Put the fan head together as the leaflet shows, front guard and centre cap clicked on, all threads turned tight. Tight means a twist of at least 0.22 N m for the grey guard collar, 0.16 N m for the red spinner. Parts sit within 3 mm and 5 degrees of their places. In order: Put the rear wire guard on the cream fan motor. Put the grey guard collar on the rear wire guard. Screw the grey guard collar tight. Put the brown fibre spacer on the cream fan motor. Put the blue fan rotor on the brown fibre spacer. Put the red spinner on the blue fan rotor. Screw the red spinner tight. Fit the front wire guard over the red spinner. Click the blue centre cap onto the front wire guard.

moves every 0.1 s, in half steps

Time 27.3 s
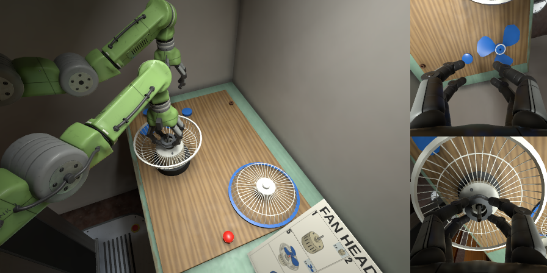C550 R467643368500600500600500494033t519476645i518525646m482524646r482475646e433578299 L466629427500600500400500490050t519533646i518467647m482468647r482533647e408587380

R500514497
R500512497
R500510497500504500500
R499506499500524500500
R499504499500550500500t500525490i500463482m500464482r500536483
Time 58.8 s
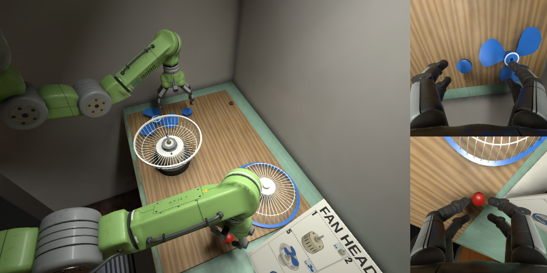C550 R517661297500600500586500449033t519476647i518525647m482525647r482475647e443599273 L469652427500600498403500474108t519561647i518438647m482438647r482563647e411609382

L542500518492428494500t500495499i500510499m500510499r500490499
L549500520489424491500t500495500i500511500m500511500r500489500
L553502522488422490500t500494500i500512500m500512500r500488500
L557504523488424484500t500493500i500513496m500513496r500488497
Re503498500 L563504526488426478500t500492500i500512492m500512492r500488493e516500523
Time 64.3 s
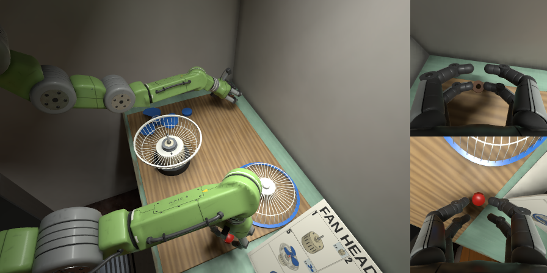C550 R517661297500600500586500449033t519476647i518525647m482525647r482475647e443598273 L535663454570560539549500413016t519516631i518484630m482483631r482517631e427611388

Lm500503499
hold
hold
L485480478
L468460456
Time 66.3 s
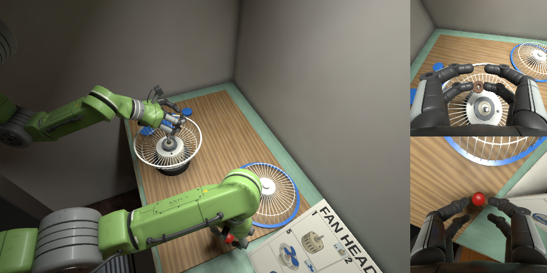C550 R517661297500600500586500449033t519476647i518525647m482525647r482475647e443598273 L476629377570560539549500413016t519516631i518484630m482484631r482517631e362617358

L449502433r500495499
L472502464
L489500485500500500500r500495498
Lm500504498
hold
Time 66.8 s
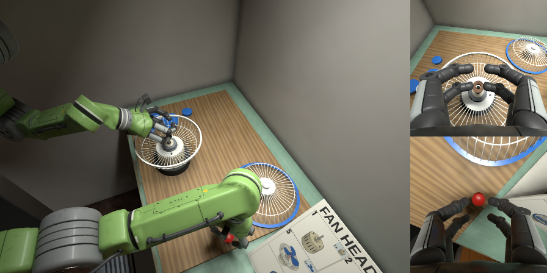C550 R517661297500600500586500449033t519476647i518525647m482525647r482475647e443598273 L472630370570560539549500413016t519516631i518484630m482484631r482516631e356616363

hold
L499508499
L500514500e500508497
L501516501
L499512501
L497510500m500505498
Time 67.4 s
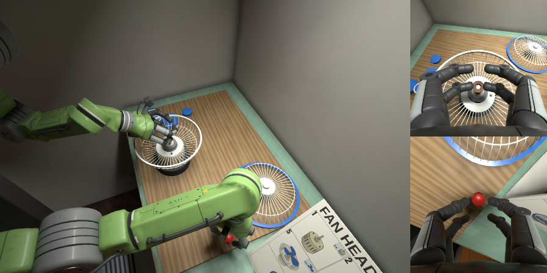C550 R517661297500600500586500449033t519476647i518525647m482525647r482475647e443599273 L472632371570560539549500413016t519516631i518484630m482484631r482516631e356617362

L497510500
L499506499
hold
hold
Lr500496497
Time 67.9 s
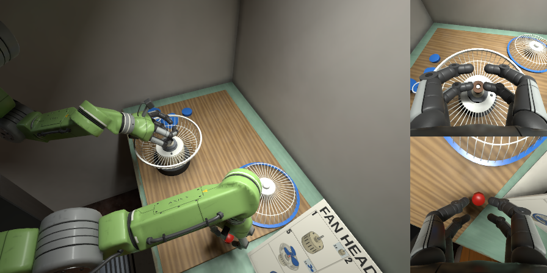C550 R517661297500600500586500449033t519476647i518525647m482525647r482475647e443599273 L472634371570560539549500413016t519516631i518484630m482484631r482516631e356617363

L497502500m500505497
L497514500
L497528500
L499536499
L499536499
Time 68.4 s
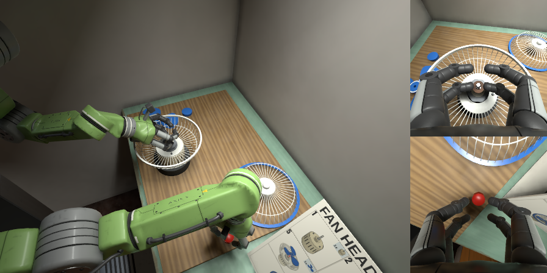C550 R517661297500600500586500449033t519476647i518525647m482525647r482475647e443599273 L472638371570560539549500413016t519516631i518484630m482484630r482516630e355618363

L497528497r500495498
L497518497t500503500i500497500m500501499r500499499
Lt500508500i500492500m500495499r500505499
Lm500494499r500506499
Lm500494499r500507499
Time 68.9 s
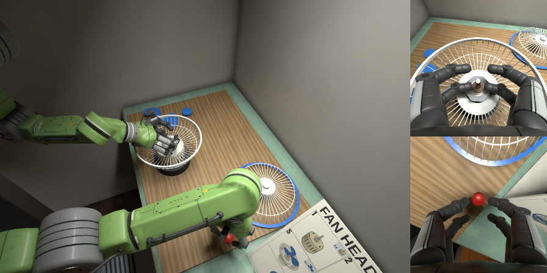C550 R517661297500600500586500449033t519476647i518525647m482525647r482475647e443599273 L472643370570560539549500413026t519521631i518480630m482482629r482518629e354619363

L497494500m500496501r500504501
L499472501
L499446501
L499432499m500499501
L499436499
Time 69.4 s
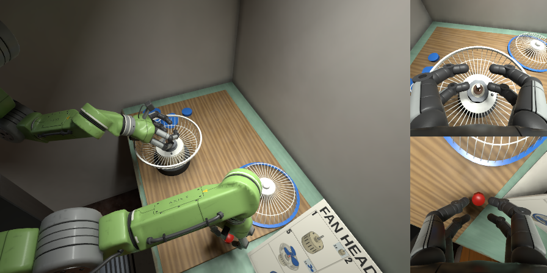C550 R517661297500600500586500449033t519476647i518525647m482525647r482475647e443599273 L472635371570560539549500413032t519524631i518476630m482476630r482524630e356617363

L499460499
L497484500
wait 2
L499498499
hold
Lt500502502i500498502m500498502r500502502
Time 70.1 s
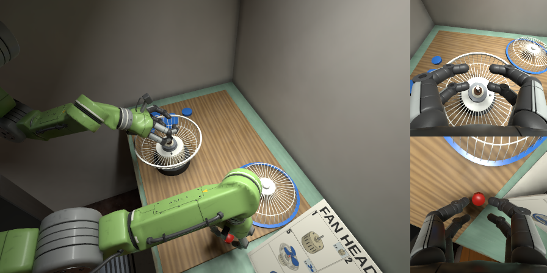C550 R517661297500600500586500449033t519476647i518525647m482525647r482475647e443599273 L472630370570560539549500413032t519524631i518476631m482476631r482524630e357617362

Lt500512511i500487511m500488511r500513511
Lt500525516i500469517m500470517r500531517
Lt500539513i500462513m500462513r500538514
Lt500537505i500468506m500468506r500532506
Li500478500m500478500r500522500
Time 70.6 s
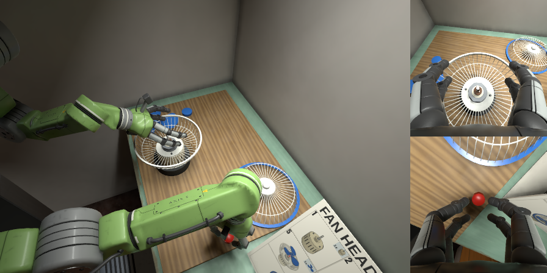C550 R517661297500600500586500449033t519476647i518525647m482525647r482475647e443599273 L472630370570560539549500413119t519569648i518434648m482434648r482566648e357617362

Lm500489499
Li500495499m500495499
hold
L511500509500502500500t500491500i500505500m500505500r500494500
L532502525t500487500i500511500m500511500r500488500
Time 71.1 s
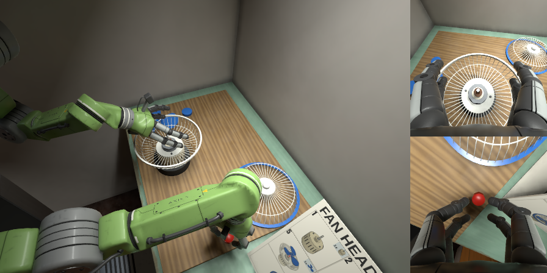C550 R517661297500600500586500449033t519476647i518525647m482525647r482475647e443599273 L474630372570560539548500412124t519568647i518429647m482430647r482570647e357617362

L556506546499506501500t500489500i500511500
L580510568497510503500t500492499i500510499m500509499r500490499
L589512587498514504500t500495499i500510499m500510499r500490499
L586514601497518506500t500495500i500511500m500510500r500489500
L570516613497522506500t500495500i500512500m500511500r500488500
